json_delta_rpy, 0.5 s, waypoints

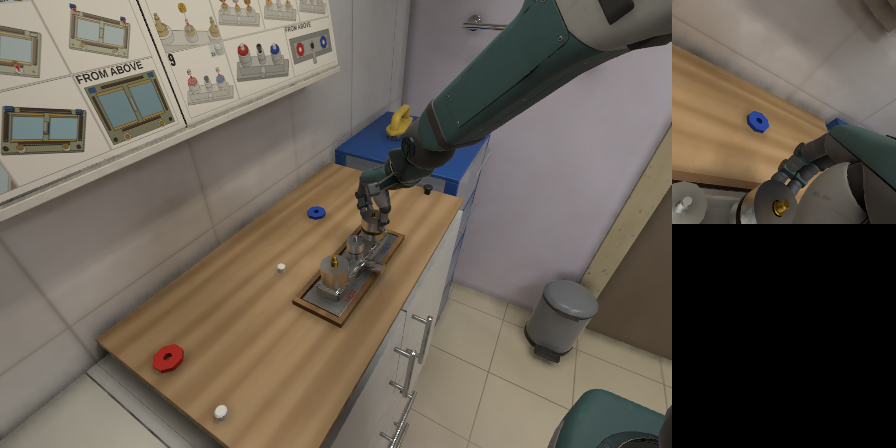R 507 -291 138, 2 -1 -100, 82 -57 2, 43, tips 16 16 125, 24 73 125, 7 73 125. Base. Camera 268 228 553, 43 -67 -61, -85 -52 -2

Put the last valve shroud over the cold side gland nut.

{"arm": {"position": {"x": 0.8, "y": 0.8, "z": -8.4}, "rotation": {"roll": 0.1, "pitch": -0.1, "yaw": 0.1}, "grip": 0.29, "thumb": {"thumb_x": 0.0, "thumb_y": 13.0, "thumb_z": -2.0}, "index": {"index_x": -1.0, "index_y": -6.0, "index_z": -1.0}, "middle": {"middle_x": 0.0, "middle_y": -7.0, "middle_z": -2.0}}, "base": {"forward": -0.1, "left": 0.0, "turn_left": 0.0}}
